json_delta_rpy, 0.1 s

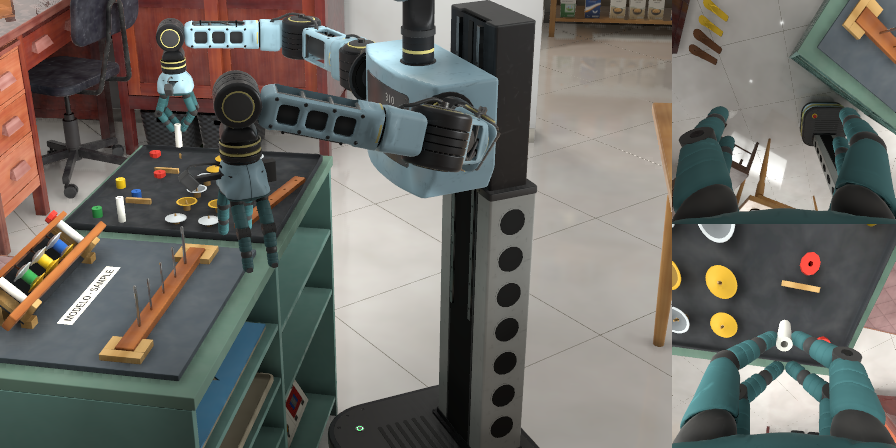R 398 -618 106, 0 0 -100, 92 -39 0, 12, tips 19 -13 131, 19 15 131, -19 9 129, -19 -8 129. L 518 402 277, 0 0 -100, 0 -100 0, 112, tips 19 66 131, 19 -66 131, -19 -66 131, -19 66 131. Base. Camera 865 1712 947, -31 -85 -43, -93 36 -2

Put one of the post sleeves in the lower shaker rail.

{"right": {"position": {"x": 6.4, "y": 26.0, "z": 3.8}, "rotation": {"roll": 0.0, "pitch": 0.2, "yaw": 3.3}, "grip": 0.00, "thumb": {"thumb_x": 0.0, "thumb_y": 1.8, "thumb_z": -0.9}, "index": {"index_x": 0.0, "index_y": -1.5, "index_z": -0.5}, "middle": {"middle_x": 0.0, "middle_y": -1.1, "middle_z": -0.6}, "ring": {"ring_x": 0.0, "ring_y": 1.1, "ring_z": -0.6}}}
